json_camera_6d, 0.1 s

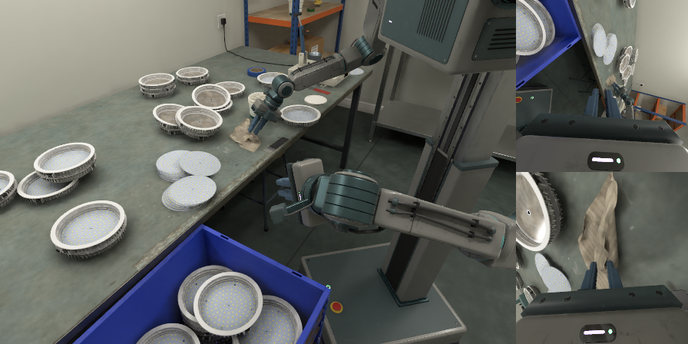R -18 -169 1279, -54 74 41, 78 25 57, 18. L 53 31 648, -38 -4 92, -20 -97 -12, 12. Camera 1412, -1 -81 -59
{"right": {"position": [-0.018, -0.169, 1.279], "rotation": [-0.317, -0.625, 0.714, 0.783, 0.253, 0.569], "gripper": 0.018}, "left": {"position": [0.053, 0.031, 0.648], "rotation": [-0.901, 0.234, -0.364, -0.201, -0.972, -0.125], "gripper": 0.012}}

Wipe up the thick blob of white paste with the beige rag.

{"right": {"position": [-0.026, -0.157, 1.285], "rotation": [-0.316, -0.624, 0.715, 0.783, 0.255, 0.568], "gripper": 0.018}, "left": {"position": [0.053, 0.031, 0.648], "rotation": [-0.902, 0.233, -0.364, -0.200, -0.972, -0.126], "gripper": 0.012}}
